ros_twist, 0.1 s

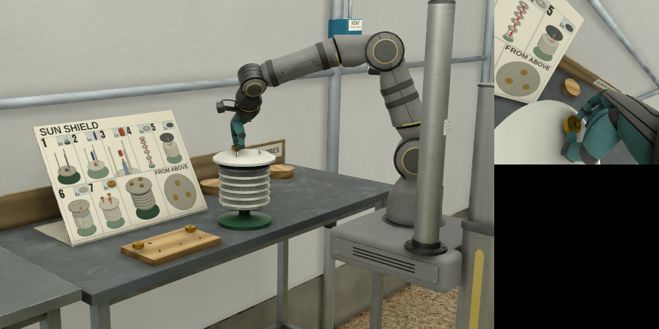R 463 199 1026, -1 1 -100, 83 -55 -1, 11, tips 13 22 91, 15 54 91, 5 37 54. Base. Camera -686 1350 1355, 68 -70 -22, -72 -70 0

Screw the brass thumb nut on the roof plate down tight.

twist: {linear: {x: -0.004, y: 0.004, z: -0.003}, angular: {x: 0.00, y: 0.01, z: -1.79}}
gripper: {position: 0.008}
thumb: {thumb_x: -0.003, thumb_y: -0.021, thumb_z: 0.012}
index: {index_x: -0.005, index_y: 0.029, index_z: 0.010}
middle: {middle_x: 0.000, middle_y: 0.000, middle_z: 0.000}
cmd_vel: {linear: {x: 0.000, y: 0.000}, angular: {z: 0.00}}
